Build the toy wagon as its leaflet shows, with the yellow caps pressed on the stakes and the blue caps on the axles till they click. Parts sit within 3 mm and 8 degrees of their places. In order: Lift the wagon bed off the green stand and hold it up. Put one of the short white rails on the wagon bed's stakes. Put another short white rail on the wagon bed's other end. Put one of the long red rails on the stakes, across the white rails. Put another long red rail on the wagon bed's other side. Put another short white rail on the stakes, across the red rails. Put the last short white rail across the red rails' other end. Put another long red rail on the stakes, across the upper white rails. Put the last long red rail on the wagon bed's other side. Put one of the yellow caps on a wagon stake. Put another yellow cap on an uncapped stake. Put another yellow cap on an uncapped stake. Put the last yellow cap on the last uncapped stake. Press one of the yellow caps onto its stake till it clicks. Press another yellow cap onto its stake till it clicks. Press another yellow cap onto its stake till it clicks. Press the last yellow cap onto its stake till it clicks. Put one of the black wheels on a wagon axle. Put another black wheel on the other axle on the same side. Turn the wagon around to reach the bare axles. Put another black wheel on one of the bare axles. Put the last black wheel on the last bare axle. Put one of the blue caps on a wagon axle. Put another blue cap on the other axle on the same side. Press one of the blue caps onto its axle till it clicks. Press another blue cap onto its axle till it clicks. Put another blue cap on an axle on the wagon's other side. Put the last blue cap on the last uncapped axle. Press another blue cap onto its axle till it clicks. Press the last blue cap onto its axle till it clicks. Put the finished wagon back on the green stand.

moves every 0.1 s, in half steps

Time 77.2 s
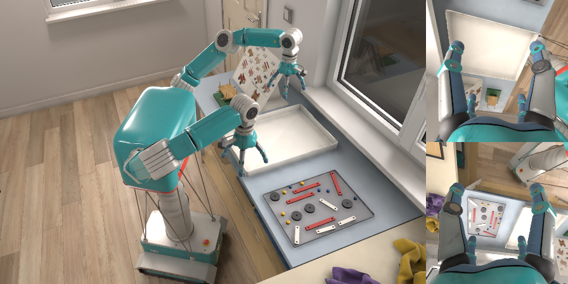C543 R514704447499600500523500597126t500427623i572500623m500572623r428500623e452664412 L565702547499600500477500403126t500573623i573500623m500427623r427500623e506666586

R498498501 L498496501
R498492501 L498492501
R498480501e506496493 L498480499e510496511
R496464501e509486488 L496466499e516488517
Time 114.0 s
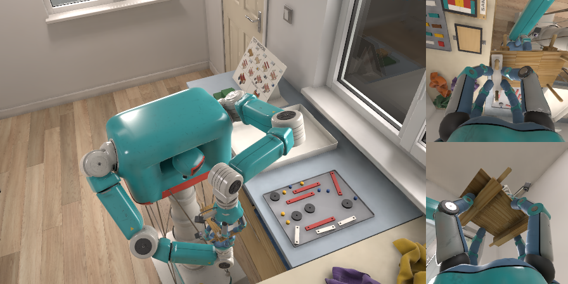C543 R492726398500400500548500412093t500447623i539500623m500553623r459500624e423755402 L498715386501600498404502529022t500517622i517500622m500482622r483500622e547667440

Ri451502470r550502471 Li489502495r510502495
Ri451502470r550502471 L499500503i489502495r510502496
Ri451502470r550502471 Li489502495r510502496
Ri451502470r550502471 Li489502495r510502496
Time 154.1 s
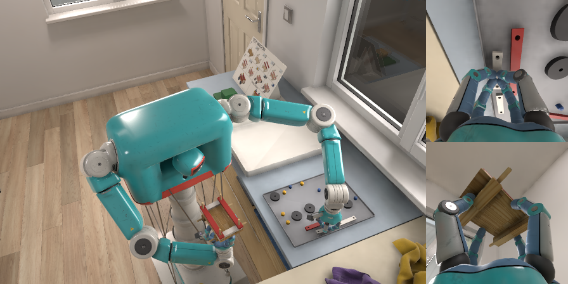C543 R492726398500400500548499412093t500447623i539500623m500553623r459500624e423755402 L594795433500600500413500549002t500508621i509500621m500493621r492500621e590705496

Ri451504470r550504471 Lt500497498i495500498m500505497r505500497
Ri451504470r550504471 Lt500501502i502500503m500498502r498500502
Ri451504470r550504471 Lt500499500i499500500m500502499r502500499
Ri451504470r550504471 Lt500495497i492500495m500509495r509500495
Ri451504470r550504471 Lt500501501i501500501m500499501r499500501
Ri451504470r550504471 L499498503t500497499i495500498m500505498r505500498
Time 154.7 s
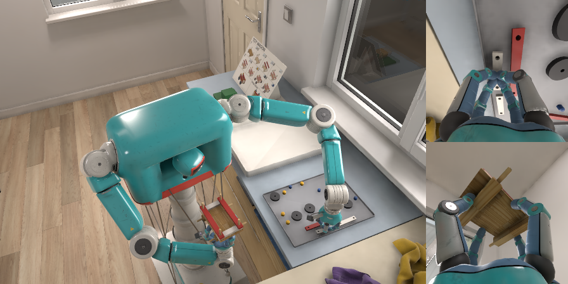C543 R492726398500400500548499412093t500447623i539500623m500553623r459500624e423755402 L594795433500600500413500549003t500509622i509500622m500492622r492500622e590706496

Ri451504470r550505471 L498500501t500499500i498500500m500502499r502500499
Ri451504470r550505471 L498500501t500501501i501500501m500498501r499500501
Ri451504470r550505471 L496500501
Ri451504470r550505471 L488502501i501500501
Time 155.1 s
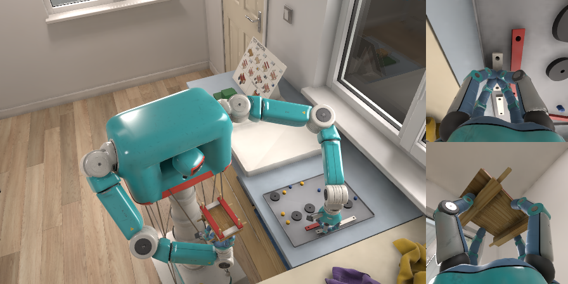C543 R492725398500400500548499412093t500447623i539500623m500553623r459500624e423755402 L594795433500600500413500549004t500509623i509500623m500491623r491500623e590706496

Ri451504470r550505471 L481502501
Ri451504470r550505471 L478502500t500502501
Ri451504470r550505471 L477500498r499500501
Ri451504470r550505471 L477500498i501500501
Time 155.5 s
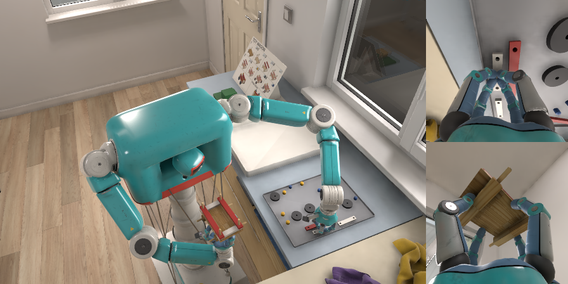C543 R492726398500400500548499412093t500447623i539500623m500553623r459500624e423755402 L589795432500600500413500549005t500509623i509500623m500491623r491500623e590706496

Ri451504470r550505471 L478500500t500502501
Ri451504470r550505471 L478500500
Ri451504470r550505471 L480502499t500502501
Ri451504470r550505471 L479500497
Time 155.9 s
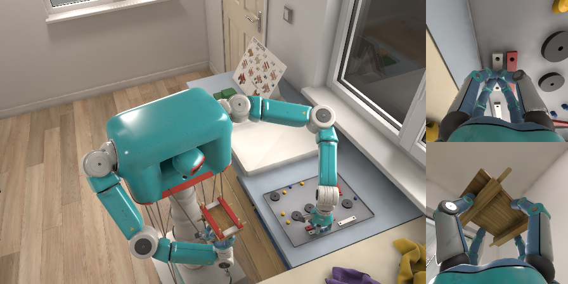C543 R492725398500400500548499412093t500447623i539500623m500553623r459500624e423755402 L586795432500600500413500549006t500509623i509500623m500490623r491500623e589706495

Ri451504470r550505471 L483500499r498500501
Ri451504470r550505471 L490500499r498500500
Ri451504470r550505471
Ri451504470r550505471
Ri451504470r550505471 Lr500500501
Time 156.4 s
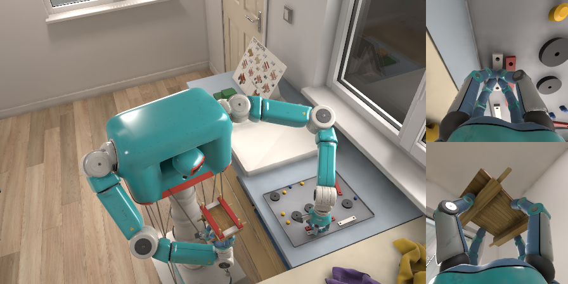C543 R492726398500400500548499412093t500447623i539500623m500553623r459500624e423755402 L584795432500600500413500549006t500510623i509500623m500490623r489500623e589706495

Ri451504470r550505471 L496492501t500511500i511500500m500492500r492500500
Ri451504470r550505471 L493476500t500521500i521500500m500484500r485500500
Ri451504470r550505471 L487466499t500516499i516500499
Ri451504470r550505471 L479468497t500507500i509500500m500490500
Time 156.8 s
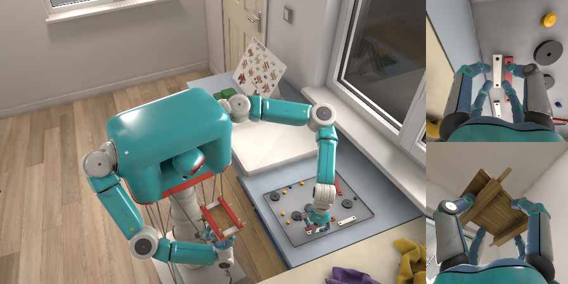C543 R492726398500400500548499412093t500447623i539500623m500553623r459500624e423755402 L582790431500600500413500549036t500527623i525500623m500478623r477500623e590704496

Ri451504470r550505471 L482478498500502500500t500499500i502500500
Ri451504470r550505471 L490490499
Ri451504470r550505471 L497496499
Ri451504470r550505471 L498498501
Ri451504470r550505471
